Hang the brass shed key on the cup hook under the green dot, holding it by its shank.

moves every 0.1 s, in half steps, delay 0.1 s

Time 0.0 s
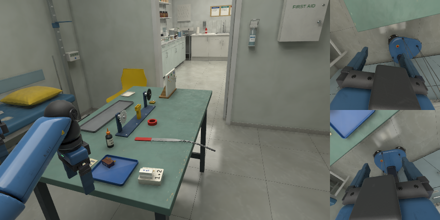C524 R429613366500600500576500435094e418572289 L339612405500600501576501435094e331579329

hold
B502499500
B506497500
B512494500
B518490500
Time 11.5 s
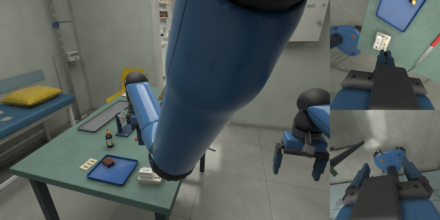C524 R591613368500600500595500469094e610572292 L473606408500600500502500600007e500567335

hold
hold
hold
hold
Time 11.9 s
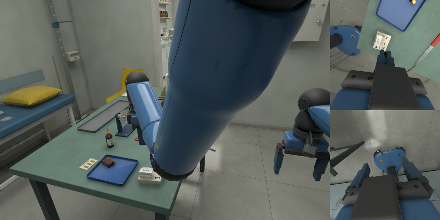C524 R592613368500600500595500469094e610572292 L474605408500600500502500600007e500567335

hold
B501500500
B502500500
B504500500
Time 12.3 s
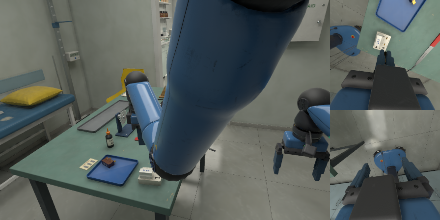C524 R592613368500600500595500469094e610572292 L474605408500600500502500600007e500567335

B505500500
B506500500
B508500500
B509500500
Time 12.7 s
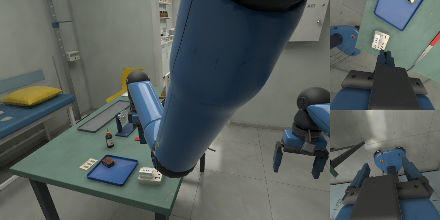C524 R593613370500600500595500469094e611572295 L474606410500600500502500600007e501567338

B510500500
B511500500
B513500500
B514500500
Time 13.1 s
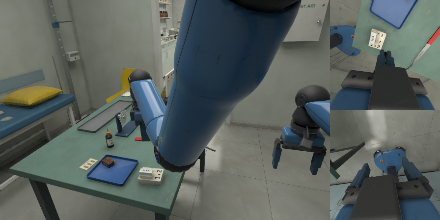C524 R594613375500600500595500469094e613572299 L476605415500600500502500600007e503567343

B515500500
B516500500
B518500500
B519500500
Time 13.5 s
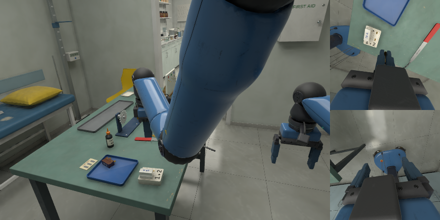C524 R596613382500600500595500469094e615572306 L478605422500600500502500600007e505567349

B520500499
B521500499
B522500500
B523500500
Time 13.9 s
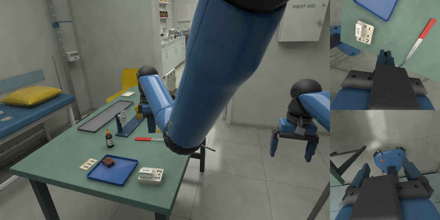C524 R600613391500600500595500469094e618572315 L481606431500600500502500600007e508567358

B525500500
B526500500
B526500500
B527500500
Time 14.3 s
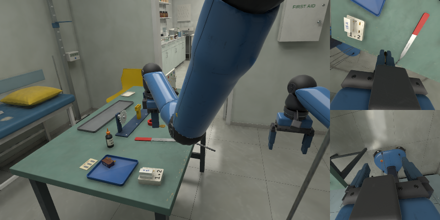C524 R603613401500600500595500469094e622572325 L485606441500600500502500600007e512567369

B528500500
B529500500
B530500500
B531500500
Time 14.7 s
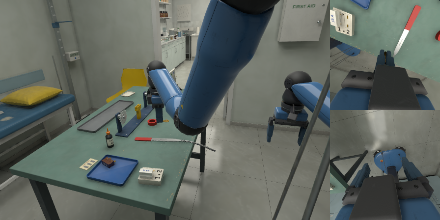C524 R607613413500600500595500469094e626572338 L489605453500600500502500600007e516567381

B532500499
B533500499
B533500500
B534500500
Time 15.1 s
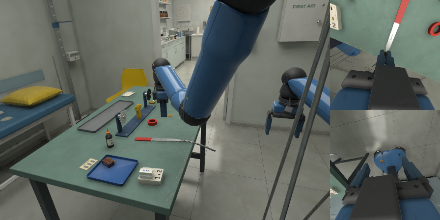C524 R612613427500600500595500468094e630572351 L494606467500600500503500600007e520567395

B535500500
B535500500
B535500500
B536500500
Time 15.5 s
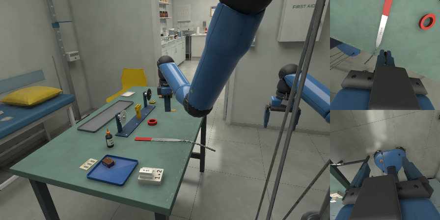C524 R617613442500600500595500468094e635572366 L499606482500600500503500600007e525567409

B537500500
B538500500
B538500500
B538500499
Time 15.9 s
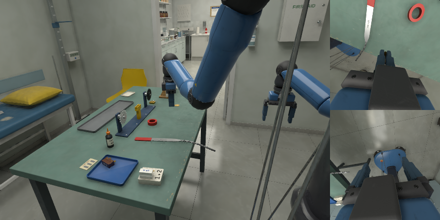C524 R622613457500600500595500468094e640572382 L504605498500600500503500600007e531567425

B538500499
B538500500
B539500500
B539500500
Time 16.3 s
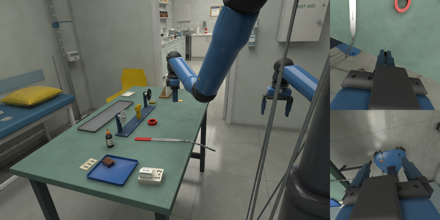C524 R627613473500600500595500468094e646572398 L509605514500600500503500600007e536567441

B539500500
B539500500
B540500500
B539500500
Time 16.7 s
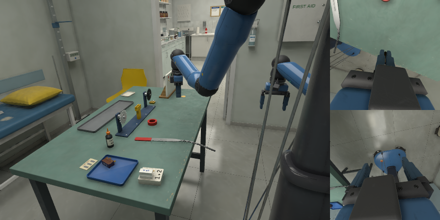C524 R633613490500600500595500468094e651572414 L515606530500600500503500600007e542567458

B539500499
B539500499
B539500500
B539500500
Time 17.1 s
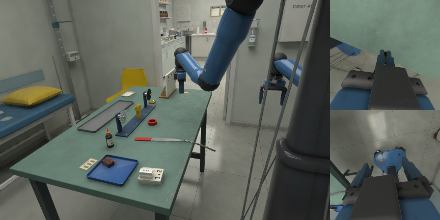C524 R639613506500600500595500468094e657572430 L521606547500600500503500600007e547567474

B539500500
B538500500
B538500500
B538501500
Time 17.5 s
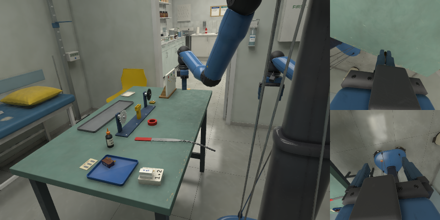C524 R644613522500600500595500468094e662572446 L526606563500600500503500600007e553567490

B537501500
B537500499
B536499499
B536500500
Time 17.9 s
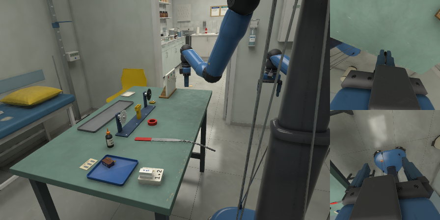C524 R649613538500600500595500468094e667572462 L531606579500600500503500600007e558567506

B535500500
B535500500
B534500500
B533500500
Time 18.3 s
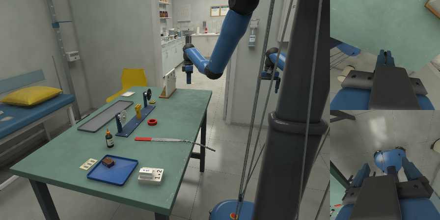C524 R654613552500600500595500468094e672572476 L537605593500600500503500600007e563567520

B532500500
B532500500
B531500500
B531500500
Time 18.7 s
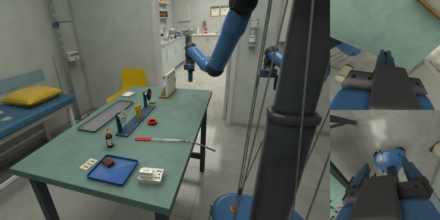C524 R659613565500600500595500468094e677572490 L541606606500600500503500600007e567567533

B530500499
B528500499
B527500500
B527500500
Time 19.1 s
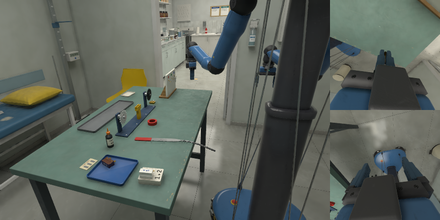C524 R663613578500600500595500468094e681572502 L545606619500600500503500600007e572567546

B526500500
B524500500
B523500500
B522500500
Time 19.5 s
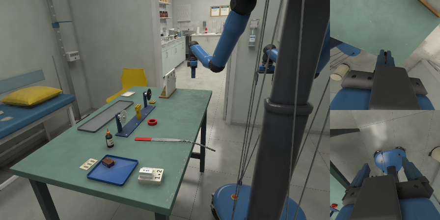C524 R667613588500600500595500468094e685572512 L549606629500600500503500600007e575567556

B522500500
B520500500
B519500500
B518500500
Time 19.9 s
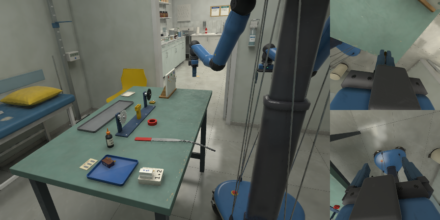C524 R670613596500600500595500468094e687572520 L552606637500600500503500600007e578567564

B517500500
B515500500
B514500500
B513500500
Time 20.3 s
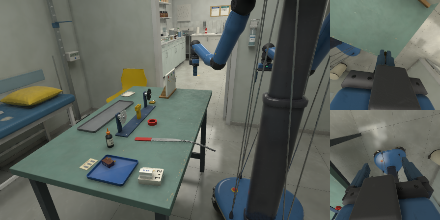C524 R672613603500600500595500468094e690572527 L554606644500600500503500600007e580567571

B512500500
B510500500
B509500500
B508500499
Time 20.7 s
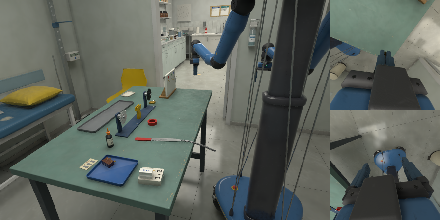C524 R673613607500600500595500468094e691572531 L556606648500600500503500600007e582567575

B507500499
B505500500
B504500501
hold
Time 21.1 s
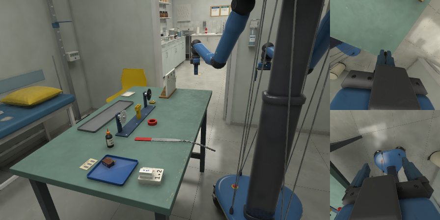C524 R674613610500600500595500468094e692572534 L556606651500600500503500600007e583567578

hold
hold
L496498498500508500500
L495500499501518502500
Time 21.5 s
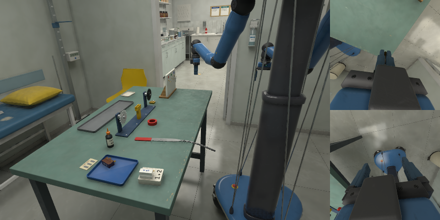C524 R674613610500600500595500468094e692572534 L556605651500600500506500600007e582567578

L489500497501532502500
L484500496500548504500
L478500495500566507500
L474500492498580508500
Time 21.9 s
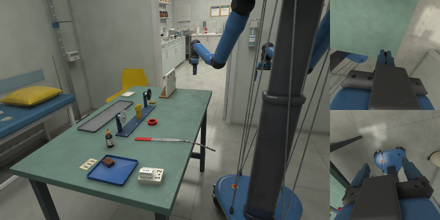C524 R674613610500600500595500468094e692572534 L553606650497600501540500591007e582567577

L472500489497586507500
L470500490495590508500
L470500490496592509500
L472500491495592510500
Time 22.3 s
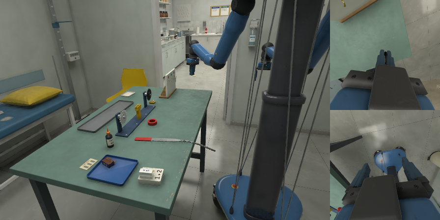C524 R674613610500600500595500468094e692572534 L546606648492600503589506546007e581568575

L470500492492592510500
L470500492492592510500
L470500492490592511500
L470502492488592512500
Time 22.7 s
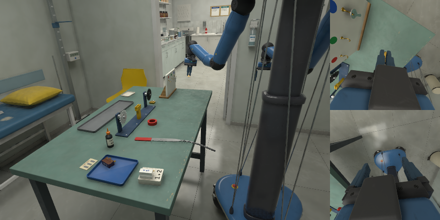C524 R674613610500600500595500468094e692572534 L540606646486599504596514478007e580568574

L470502492488592512500
L470502492486592511500
L469504495484590512500
L470504497484590512500
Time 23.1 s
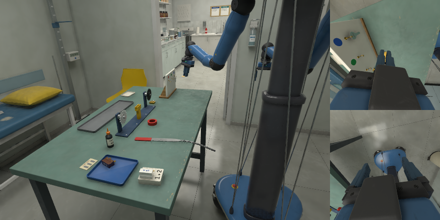C524 R674613610500600500595500468094e692572534 L533607645481598505558516420007e579568573

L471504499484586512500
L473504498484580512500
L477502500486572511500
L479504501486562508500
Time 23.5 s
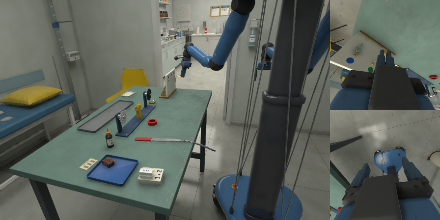C524 R674613610500600500595500468094e692572534 L527608645476597507500507400007e578568572

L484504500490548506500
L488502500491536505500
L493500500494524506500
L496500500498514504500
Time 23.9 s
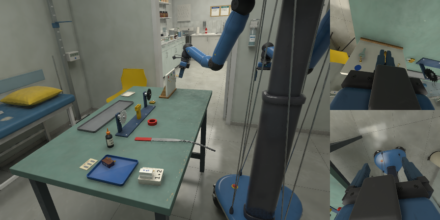C524 R674613610500600500595500468094e692572534 L524608645473596507471499404007e577568572

L498500501498508501500
hold
hold
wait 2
L492508502500500496500
